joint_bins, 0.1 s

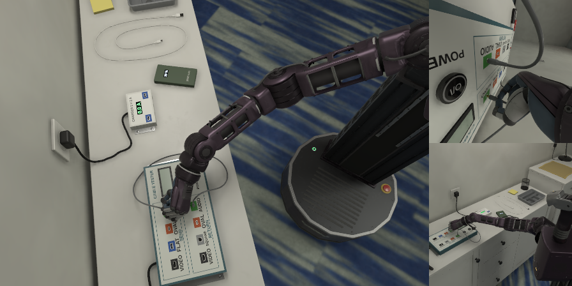R joints 33 47 -16 52 87 -31 -112, 621 -491 859, 64 -51 -57, 63 78 1, 0, tips 15 32 90, 16 44 92, 5 38 53, -8 36 47, -18 35 43. Torso joints 663. Camera 681 -295 1681, -33 -21 -92, -54 84 0

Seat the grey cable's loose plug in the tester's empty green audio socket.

129 127 128 126 128 128 126 0 128 128 128 128 128 128 128 128 128 128 128 128 128 128 128 128
